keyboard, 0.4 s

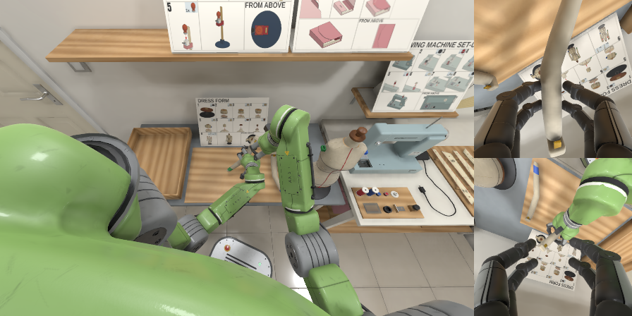R 108 534 370, -7 93 37, -89 11 -44, 52, tips 18 -34 146, 18 34 147, -18 34 147, -18 -34 147. L 59 746 492, -5 49 87, -85 -48 23, 24, tips 18 22 146, 18 -18 146, -18 -22 146, -18 20 146. Base. Camera 1665, 0 85 52, 100 0 0

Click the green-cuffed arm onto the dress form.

R> a39 f1 w41 k13 e19 j5 x3 thumb 0 1 0 index 0 -1 0 middle 0 -2 0 ring 0 1 0 L> a6 r32 s22 i16 q7 l16 x15
